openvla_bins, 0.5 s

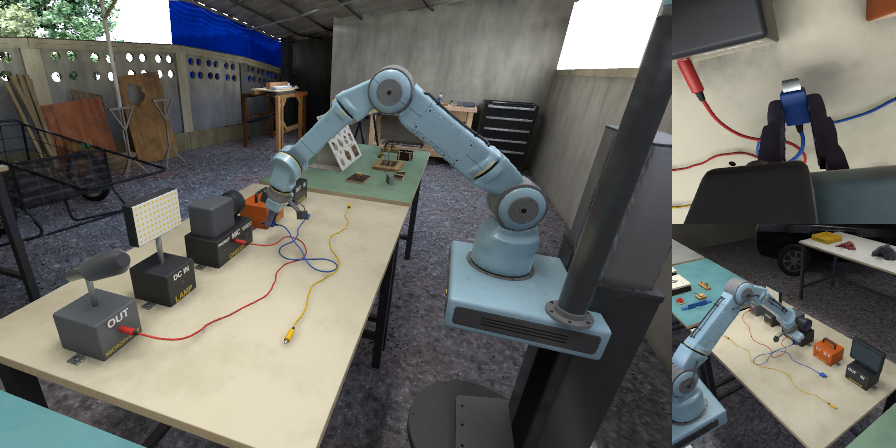R -196 -5 1073, -37 81 47, 29 -38 88, 20. Base. Camera 508, 5 -92 -40

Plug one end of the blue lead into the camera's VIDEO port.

105 151 114 128 128 128 0 128 128 128
